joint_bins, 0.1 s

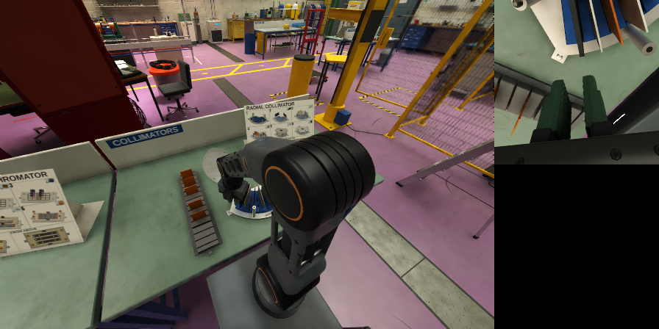R joints -3 0 135 -1 45 54, 359 12 123, 0 -1 -100, -77 -63 0, 16. Torso joints 494. Base. Camera 13 130 675, 63 -32 -71, -45 -89 0

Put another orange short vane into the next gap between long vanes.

112 135 120 127 130 167 44 128 128 128 128
